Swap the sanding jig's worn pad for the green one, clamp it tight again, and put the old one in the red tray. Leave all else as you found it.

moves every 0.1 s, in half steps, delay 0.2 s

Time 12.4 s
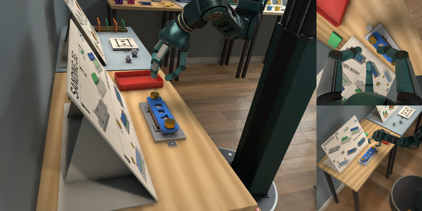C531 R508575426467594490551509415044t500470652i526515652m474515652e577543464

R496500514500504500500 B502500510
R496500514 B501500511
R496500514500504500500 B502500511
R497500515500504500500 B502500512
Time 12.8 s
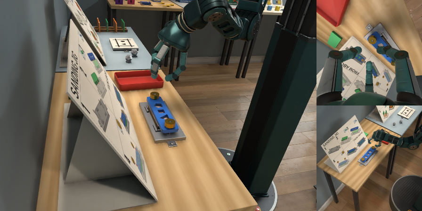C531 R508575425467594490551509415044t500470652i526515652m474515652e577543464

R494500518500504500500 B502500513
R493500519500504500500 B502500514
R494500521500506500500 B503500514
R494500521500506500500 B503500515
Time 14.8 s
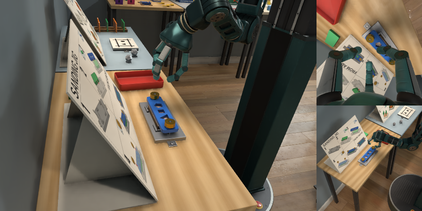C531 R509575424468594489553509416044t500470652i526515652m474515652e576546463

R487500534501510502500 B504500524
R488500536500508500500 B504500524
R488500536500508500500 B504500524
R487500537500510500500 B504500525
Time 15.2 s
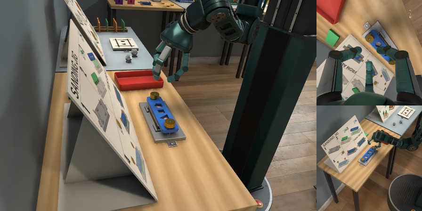C531 R510575423467594489553509416044t500470652i526515652m474515652e577546463

R487500537500510500500 B504500525
R488500539500510500500 B505500525
R488500539500510500500 B505500525
R485500538500510500500 B504500526
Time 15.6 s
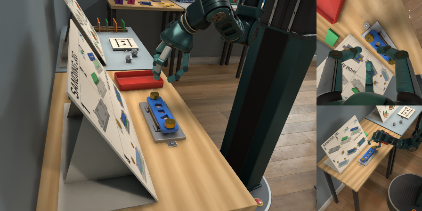C531 R510575423468594489554508416044t500470652i526515652m474515652e577547462

R485500538501510502500 B504500526
R488500539501510502500 B505500526
R486500540500512500500 B505500526
R485500538502512499500 B504500527
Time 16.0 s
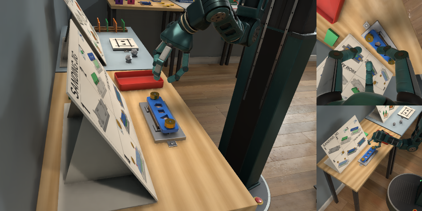C531 R510575423468594489554508416044t500470652i526515652m474515652e577547462

R486500540502510499500 B504500527
R486500540500510500500 B505500527
R485500541501512502500 B505500526
R485498541501512502500 B505500526
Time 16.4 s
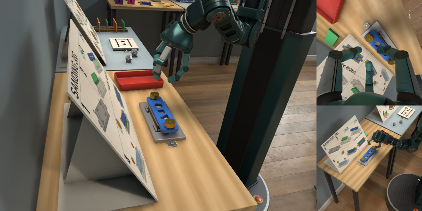C531 R510575423468594489554509416044t500470652i526515652m474515652e578548461

R485500541500510500500 B505500526
R486500540500510500500 B505500527
R486500540500510500500 B504500527
R486500540500510500500 B504500527
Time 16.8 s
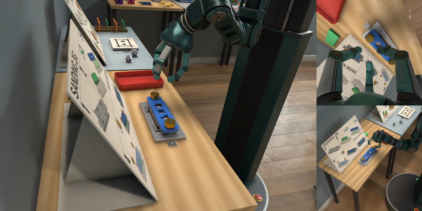C531 R510575423468594489554509416044t500470652i526515652m474515652e578548460

R486500540501512502500 B504500526
R485500541501512502500 B505500526
R485500541500510500500 B505500526
R485500538500510500500 B505500526
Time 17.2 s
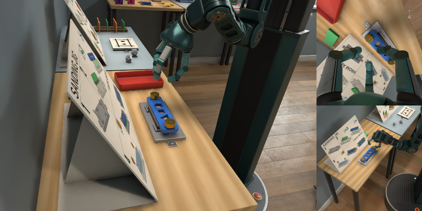C531 R510575423468594489554509416044t500470652i526515652m474515652e579548460

R485500538500512500500 B504500526
R486500540500512500500 B504500526
R486500540500510500500 B504500525
R486500540501510502500 B505500525
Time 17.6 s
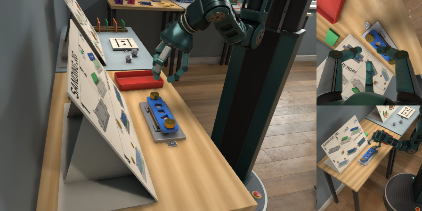C531 R509575423468594489553508416044t500470652i526515652m474515652e580549459

R486500540501510502500 B505500525
R487500537502510499500 B504500525
R485500536502510499500 B504500524
R487498537501510502500 B504500524
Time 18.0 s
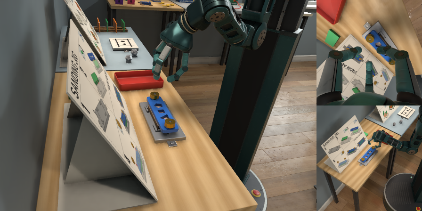C531 R510575424467594489553509416044t500470652i526515652m474515652e581549458

R488498539501510502500 B504500524
R487500537500510500500 B504500523
R485500536500510500500 B504500522
R487500534500510500500 B504500522
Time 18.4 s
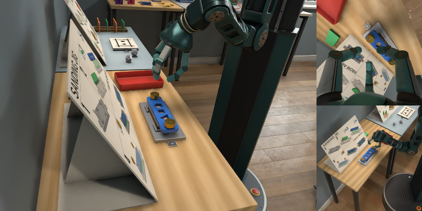C531 R509575424467594489553509416044t500470652i526515652m474515652e582549457

R487500534500510500500 B504500522
R490500535500508500500 B504500522
R488500533501508502500 B504500521
R488500533501510502500 B504500520
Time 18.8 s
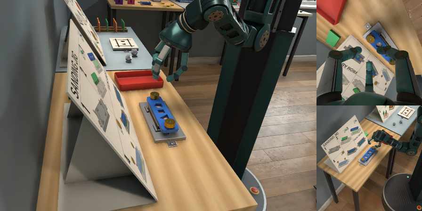C531 R509575424468594489553508416044t500470652i526515652m474515652e583549455

R488500533500510500500 B503500520
R489500530500508500500 B503500520
R489500530500508500500 B503500519
R489500530500508500500 B504500518
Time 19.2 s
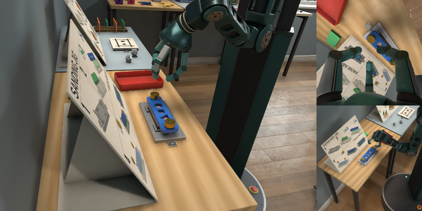C531 R509575424467594489553508415044t500470652i526515652m474515652e584549454

R490500529501508502500 B503500517
R490500526501508502500 B503500517
R490500526500508500500 B503500517
R490500526500506500500 B503500516
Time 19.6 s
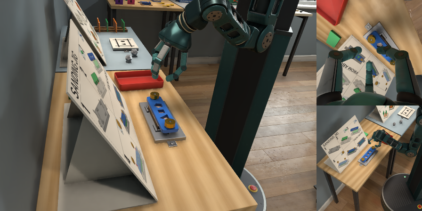C531 R509575425467594489552509415044t500470652i526515652m474515652e585549453

R492500525500506500500 B502500515
R492500525502506499500 B502500514
R491498523500506500500 B503500514
R492498522500506500500 B503500513
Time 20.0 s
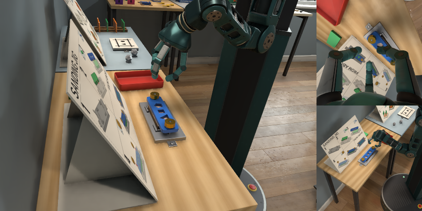C531 R508576425467594489552508415044t500470652i526515652m474515652e586549452

R493500519501506502500 B502500513
R493500519501506502500 B502500512
R494500521500506500500 B502500511
R495500519500506500500 B502500510
